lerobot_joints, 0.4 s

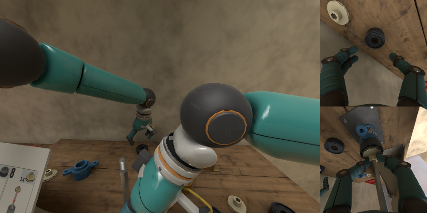R joints 59 33 -65 117 58 -69 -72, 323 67 126, 2 50 -87, -94 31 16, 20, tips 0 -14 144, 12 13 145, -12 33 147. L joints 86 21 -90 44 70 -64 6, 649 121 75, 31 20 -93, -69 72 -8, 73, tips 0 46 145, 12 -45 147, -12 -44 147. Torso joints 474. Base. Head 3 17. Camera 201 4 373, 96 5 -29, 5 -100 0
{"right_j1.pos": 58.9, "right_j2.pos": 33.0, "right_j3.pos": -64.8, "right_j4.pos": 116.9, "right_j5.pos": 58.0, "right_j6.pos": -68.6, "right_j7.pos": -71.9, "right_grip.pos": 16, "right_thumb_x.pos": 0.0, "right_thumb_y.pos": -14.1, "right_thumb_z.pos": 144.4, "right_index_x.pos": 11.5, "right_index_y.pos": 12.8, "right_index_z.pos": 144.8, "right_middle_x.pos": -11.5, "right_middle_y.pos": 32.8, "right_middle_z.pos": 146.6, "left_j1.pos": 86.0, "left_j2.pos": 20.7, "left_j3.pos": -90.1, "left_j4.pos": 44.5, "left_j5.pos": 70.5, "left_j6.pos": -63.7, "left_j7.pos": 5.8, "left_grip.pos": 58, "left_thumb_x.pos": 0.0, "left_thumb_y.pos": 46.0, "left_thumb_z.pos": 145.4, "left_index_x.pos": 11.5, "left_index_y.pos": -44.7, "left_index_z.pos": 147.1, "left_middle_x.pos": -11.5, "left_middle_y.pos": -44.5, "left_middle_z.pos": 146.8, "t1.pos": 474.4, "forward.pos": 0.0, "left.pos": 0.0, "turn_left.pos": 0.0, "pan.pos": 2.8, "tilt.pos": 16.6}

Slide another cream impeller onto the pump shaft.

{"right_j1.pos": 61.8, "right_j2.pos": 33.5, "right_j3.pos": -65.8, "right_j4.pos": 112.7, "right_j5.pos": 67.3, "right_j6.pos": -66.7, "right_j7.pos": -86.9, "right_grip.pos": 4, "right_thumb_x.pos": 0.0, "right_thumb_y.pos": -9.8, "right_thumb_z.pos": 143.2, "right_index_x.pos": 11.5, "right_index_y.pos": 2.6, "right_index_z.pos": 141.3, "right_middle_x.pos": -11.5, "right_middle_y.pos": 33.0, "right_middle_z.pos": 146.6, "left_j1.pos": 86.2, "left_j2.pos": 20.9, "left_j3.pos": -90.1, "left_j4.pos": 44.8, "left_j5.pos": 70.4, "left_j6.pos": -63.7, "left_j7.pos": 5.9, "left_grip.pos": 59, "left_thumb_x.pos": 0.0, "left_thumb_y.pos": 46.4, "left_thumb_z.pos": 145.6, "left_index_x.pos": 11.5, "left_index_y.pos": -45.6, "left_index_z.pos": 147.3, "left_middle_x.pos": -11.5, "left_middle_y.pos": -44.7, "left_middle_z.pos": 146.9, "t1.pos": 473.9, "forward.pos": -0.2, "left.pos": 0.1, "turn_left.pos": 0.0, "pan.pos": 2.8, "tilt.pos": 16.6}
